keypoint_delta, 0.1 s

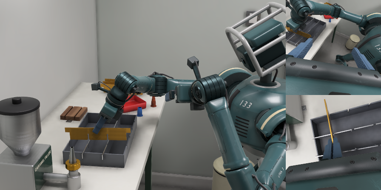R -160 607 1306, -51 86 6, 11 0 99, 2. L 136 419 1131, -16 45 88, 99 5 16, 110. Base. Camera 713, 0 34 94, 100 -1 0

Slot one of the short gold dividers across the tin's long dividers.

R499506499501500504499500495 L500500500 B500500500
